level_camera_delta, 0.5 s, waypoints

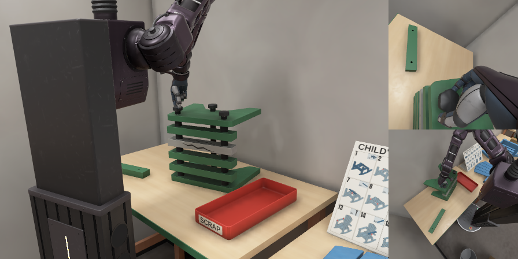R -73 244 1265, 7 97 -25, -27 26 93, 27, tips 13 12 105, 13 67 106, 5 36 62, -8 34 55, -18 32 50. Base. Camera 1290, -1 26 97, 100 4 0

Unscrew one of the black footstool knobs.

R501500501501612500501t500500500i500500500m500500500r500500500l500500500 B500500500
